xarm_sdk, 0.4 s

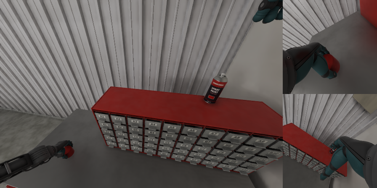R 434 -151 813, 0 0 -100, 100 0 0, 96, tips 15 -12 123, 21 106 124, 4 106 125, -13 107 122. L 463 587 66, 0 -1 -100, -93 -36 0, 58, tips 15 -11 124, 21 -83 125, 4 -85 125, -12 -79 122. Base. Camera 246 16 793, 80 15 -57, 19 -98 0
right.set_servo_cartesian([434.2, -150.6, 812.7, 180.0, -0.1, 90.0])
right.set_gripper_position(850)
right.move_thumb(14.9, -12.0, 123.1)
right.move_index(21.1, 105.6, 124.2)
right.move_middle(3.9, 106.3, 125.3)
right.move_ring(-12.6, 106.7, 121.6)
left.set_servo_cartesian([463.2, 587.1, 65.8, 179.8, -0.7, -68.9])
left.set_gripper_position(517)
left.move_thumb(15.4, -10.6, 124.4)
left.move_index(20.9, -83.3, 125.2)
left.move_middle(3.6, -84.8, 125.2)
left.move_ring(-12.5, -78.9, 121.6)
base.move(0.0, 0.0, 0.0)

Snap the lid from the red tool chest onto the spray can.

left.set_servo_cartesian([480.8, 561.0, 156.5, 179.9, -0.7, -70.7])
left.set_gripper_position(387)
left.move_thumb(16.3, -27.3, 122.6)
left.move_index(20.6, -72.5, 124.4)
left.move_middle(3.9, -78.2, 124.3)
left.move_ring(-12.3, -77.5, 121.6)
